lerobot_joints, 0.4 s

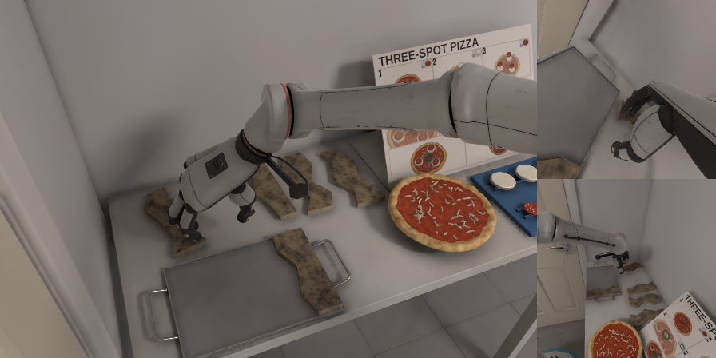R joints 17 27 88 23 46 -97, 742 -121 63, 13 -22 -97, 75 66 -5, 75, tips 21 18 177, 34 114 178, 9 114 177, -14 57 94, -30 55 84. Torso joints 442. Base. Camera 403 384 726, 31 -67 -68, -91 -41 -1
{"j1.pos": 16.5, "j2.pos": 27.4, "j3.pos": 87.8, "j4.pos": 22.7, "j5.pos": 46.5, "j6.pos": -97.5, "grip.pos": 55, "thumb_x.pos": 21.0, "thumb_y.pos": 18.0, "thumb_z.pos": 176.5, "index_x.pos": 33.8, "index_y.pos": 114.2, "index_z.pos": 177.8, "middle_x.pos": 8.9, "middle_y.pos": 114.5, "middle_z.pos": 177.5, "ring_x.pos": -14.1, "ring_y.pos": 57.1, "ring_z.pos": 94.1, "little_x.pos": -30.2, "little_y.pos": 55.4, "little_z.pos": 84.2, "t1.pos": 442.1, "forward.pos": 0.0, "left.pos": 0.0, "turn_left.pos": 0.0}

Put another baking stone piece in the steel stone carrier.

{"j1.pos": 14.3, "j2.pos": 37.1, "j3.pos": 76.4, "j4.pos": 28.8, "j5.pos": 39.7, "j6.pos": -102.5, "grip.pos": 55, "thumb_x.pos": 21.1, "thumb_y.pos": 19.0, "thumb_z.pos": 176.5, "index_x.pos": 33.8, "index_y.pos": 113.7, "index_z.pos": 177.8, "middle_x.pos": 8.9, "middle_y.pos": 114.7, "middle_z.pos": 177.5, "ring_x.pos": -14.2, "ring_y.pos": 57.2, "ring_z.pos": 94.0, "little_x.pos": -29.8, "little_y.pos": 55.3, "little_z.pos": 84.2, "t1.pos": 442.2, "forward.pos": 0.0, "left.pos": 0.0, "turn_left.pos": 0.0}
